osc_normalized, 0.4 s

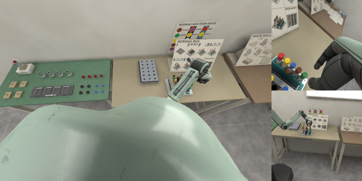R 657 -221 183, 0 0 -100, 59 -81 0, 13, tips 19 34 148, 21 79 150, 8 53 89, -13 48 79. Base. Camera 86 27 853, 39 19 -90, 44 -90 0

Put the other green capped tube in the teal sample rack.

[-0.267, 0.104, 0.243, -0.006, -0.001, 0.331, 0.77, 0.000, 0.000, 0.000, 0.000, 0.000, 0.000, 0.000, 0.000, 0.000, 0.000, 0.000, 0.000, 0.000, 0.000, 0.000]
